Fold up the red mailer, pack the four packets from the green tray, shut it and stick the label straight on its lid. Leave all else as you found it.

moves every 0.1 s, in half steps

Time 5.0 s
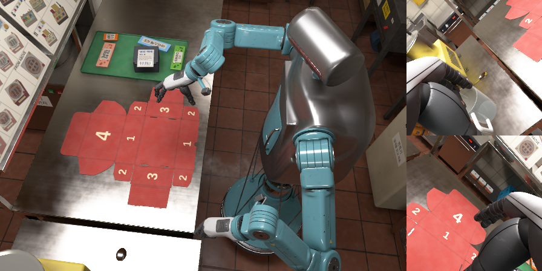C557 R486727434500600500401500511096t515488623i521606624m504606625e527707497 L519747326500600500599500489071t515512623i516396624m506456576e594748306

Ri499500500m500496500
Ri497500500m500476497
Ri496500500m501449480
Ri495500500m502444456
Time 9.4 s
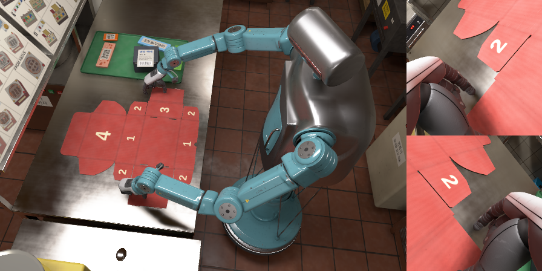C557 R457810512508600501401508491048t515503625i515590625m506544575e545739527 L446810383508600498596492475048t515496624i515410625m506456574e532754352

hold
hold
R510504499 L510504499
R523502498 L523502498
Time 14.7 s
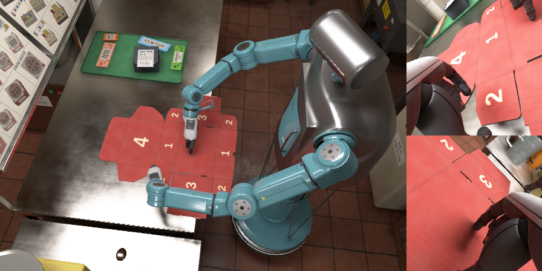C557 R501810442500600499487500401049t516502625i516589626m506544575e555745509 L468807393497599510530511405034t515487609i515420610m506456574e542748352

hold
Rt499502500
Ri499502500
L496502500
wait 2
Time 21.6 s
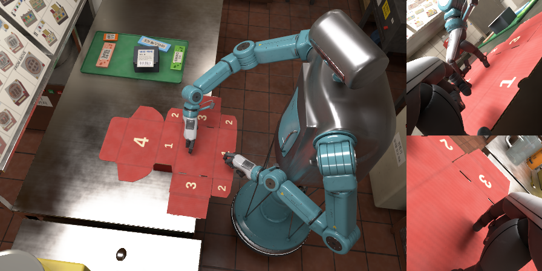C557 R501810442500600499487499401043t516508624i515588625m506544573e555745509 L542810415460588528572548450034t515487609i515420610m506456574e625771335

L466534505
L462508504502500501500
L477500502
hold
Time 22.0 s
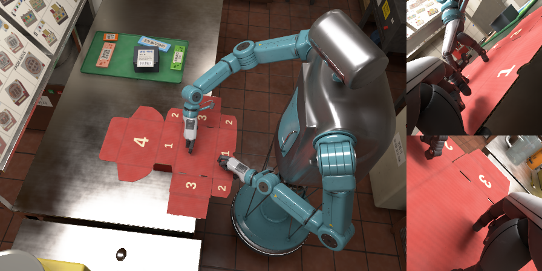C557 R501810442500600499487499401043t516508624i515588625m506544573e555745510 L536814415459586529571550450034t515487609i515420610m506456574e621773337

hold
hold
L494472501
L486444503
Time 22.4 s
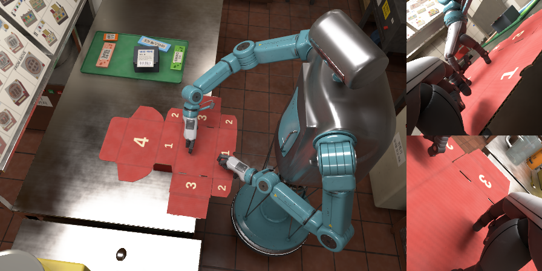C557 R501810442500600499487499401043t516508624i515588625m506544573e555745509 L536811415459586529571550450035t516488610i515420610m506456574e621773336

L473434504498498499500
L460438503498492496500t499498499
L445446505495486492500
L436456507493482488500
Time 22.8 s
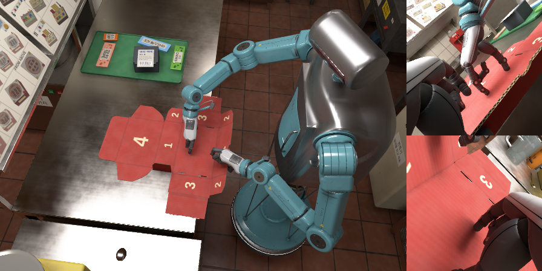C557 R501810442500600500487499401043t515508624i515589625m506544573e555745509 L527799416461589524576546454036t516488610i515420610m506456574e612775336

L429470507490478482500t499497499
L423486505490476479500t499497499
L420502506490476479500e420516565
L425516507491478480500
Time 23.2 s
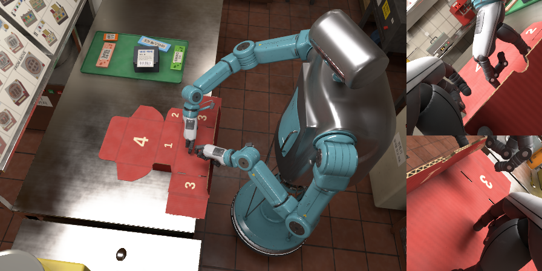C557 R501810442500600500487500401044t515508624i515589625m506544573e555745509 L513798417471595512588531465034t516487609i515420610m506456574e597779349

L435526506494486484500
L450526504496496491500
L492508490498502499500
L535486475501508506500t498498500
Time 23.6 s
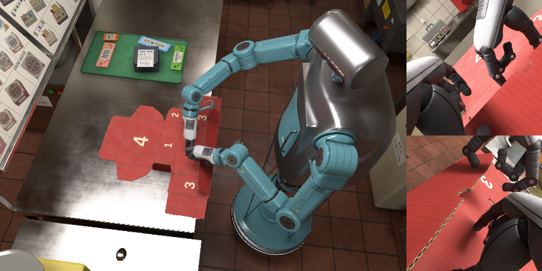C557 R501810442500600500487500401044t515508624i515589625m506544573e555744509 L508800416476597509591526467033t516486608i515420610m506456574e590779354

L559484464501514506500
L561494460499518502500
L558504457498522496500
L555508459497522493500t499500500
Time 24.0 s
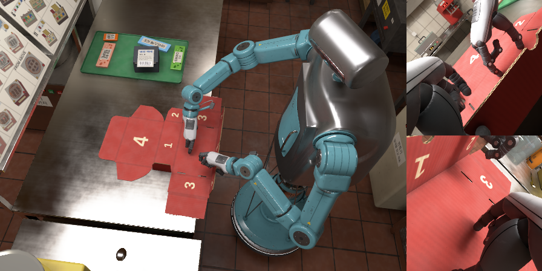C557 R501810442500600500487500401044t515508624i515589625m506544573e555745509 L521799407477597512585526454032t514485609i515420610m506456574e598776339

L534508472499516494500t500501500
hold
L500502500t501502500
hold
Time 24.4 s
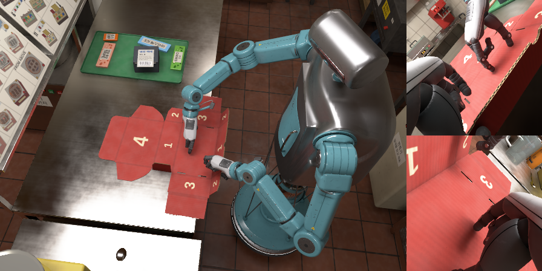C557 R501810442500600500487500401044t515508624i515589625m506544573e555744509 L524799405479597513583524450033t515486609i515420610m506456574e600773332

hold
L485508471498498499500t500505507i500495508
L472514447498500496500t500508513i500493515
L462514448497510493500t500508514
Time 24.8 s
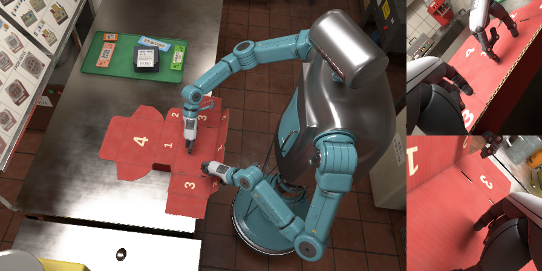C557 R501810442500600500487500401044t515508624i515589625m506544573e555744509 L521801398481597512583522449043t515493618i515413622m506456574e599770328

L456506469496522495500t500504509
L451496499494542494500t499503504i500498502
L450490523496560495500t500501501
L464486534498568496500
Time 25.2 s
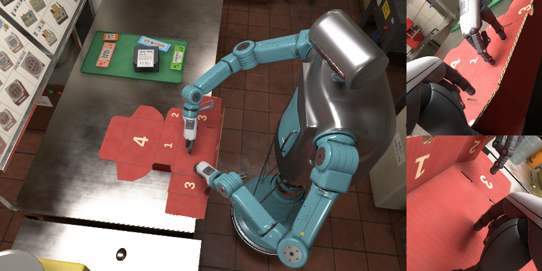C557 R501810442500600500487500401044t515507624i515589625m506544573e555745509 L512800399489598513562517424050t516498624i515410625m506456574e582761320

L482486539499568497500t502500499
L493486541500570500500
L499488542502570501500
L506488546503570499500t499497500
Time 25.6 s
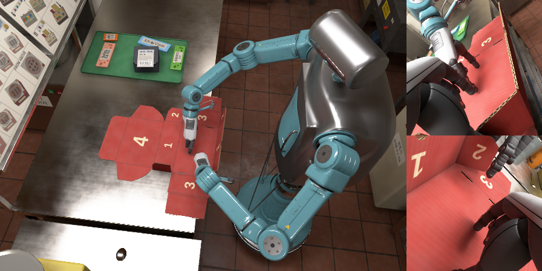C557 R501810442500600500487500401044t515507624i515589625m506544573e555745509 L511798407496599517518517403051t518498624i515410626m506456574e566754323

L513490551501570498500t498497500
L520494558497560501500
L526498564493546500500t497497500
L535506565490518501500
